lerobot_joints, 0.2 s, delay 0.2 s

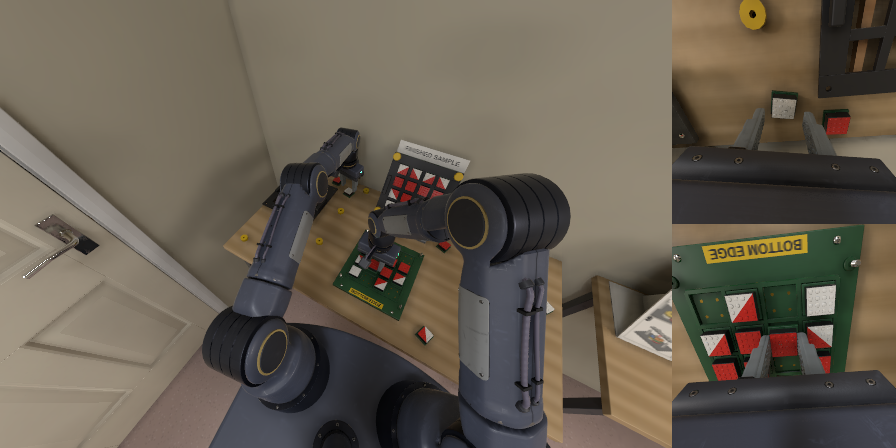R joints -43 56 -14 98 -9 38 50, 412 43 865, 0 0 -100, 15 99 0, 31. L joints 2 76 -6 27 -13 71 -20, 716 237 869, 10 -4 -99, 32 95 -1, 46. Torso joints 541. Base. Camera 43 28 1546, 56 22 -80, 37 -93 0
{"right_j1.pos": -43.3, "right_j2.pos": 56.2, "right_j3.pos": -13.7, "right_j4.pos": 98.0, "right_j5.pos": -8.5, "right_j6.pos": 38.5, "right_j7.pos": 50.0, "right_grip.pos": 28, "left_j1.pos": 2.4, "left_j2.pos": 75.9, "left_j3.pos": -5.7, "left_j4.pos": 26.5, "left_j5.pos": -12.5, "left_j6.pos": 71.1, "left_j7.pos": -19.8, "left_grip.pos": 42, "t1.pos": 540.6, "forward.pos": 0.0, "left.pos": 0.0, "turn_left.pos": 0.0}

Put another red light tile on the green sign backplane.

{"right_j1.pos": -43.1, "right_j2.pos": 57.4, "right_j3.pos": -13.7, "right_j4.pos": 98.4, "right_j5.pos": -8.8, "right_j6.pos": 36.6, "right_j7.pos": 49.8, "right_grip.pos": 26, "left_j1.pos": 3.1, "left_j2.pos": 79.0, "left_j3.pos": -5.7, "left_j4.pos": 24.3, "left_j5.pos": -12.5, "left_j6.pos": 70.1, "left_j7.pos": -20.0, "left_grip.pos": 42, "t1.pos": 540.6, "forward.pos": 0.1, "left.pos": 0.0, "turn_left.pos": 0.0}
